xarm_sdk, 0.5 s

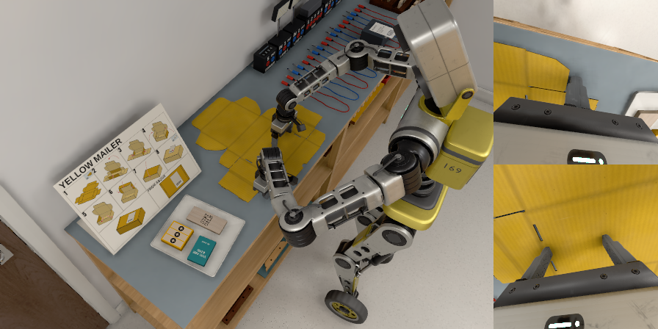R 488 10 15, 2 0 -100, 7 100 0, 96. L 407 266 12, 1 5 -100, 8 100 5, 0. Base. Camera 70 925 1184, 32 -50 -80, -85 -53 0
right.set_servo_cartesian([488.1, 9.6, 14.8, 180.0, 1.1, 176.3])
right.set_gripper_position(739)
left.set_servo_cartesian([406.9, 266.2, 12.4, 177.4, 0.1, 175.6])
left.set_gripper_position(0)
base.move(0.0, 0.0, 0.0)

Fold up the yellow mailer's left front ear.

right.set_servo_cartesian([481.3, 9.9, -2.1, 179.7, 0.1, 176.2])
right.set_gripper_position(742)
left.set_servo_cartesian([406.6, 254.6, 19.6, 179.0, 0.1, 175.2])
base.move(0.1, -0.1, 0.0)
